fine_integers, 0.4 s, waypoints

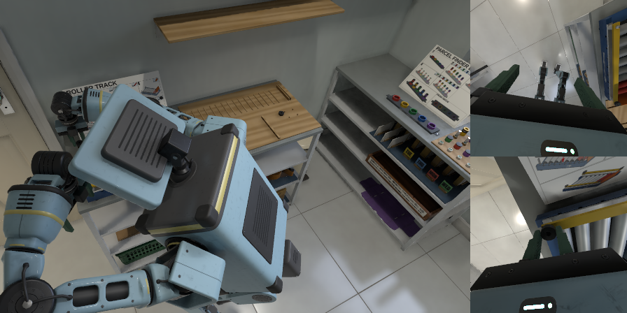R 687 -266 882, 0 0 -100, -84 -54 0, 29. L 413 129 1066, 0 0 -100, 0 -100 0, 110. Base. Camera -65 526 1880, 7 -66 -75, -98 -18 7
68707,-26613,88217,-27569,14988,54,2892,41275,12924,106563,31403,19,-5,11000,0,0,0

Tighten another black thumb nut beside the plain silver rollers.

68853,-26963,88264,-18190,25656,26,2560,41280,12868,106568,31409,20,-7,11000,18,12,6
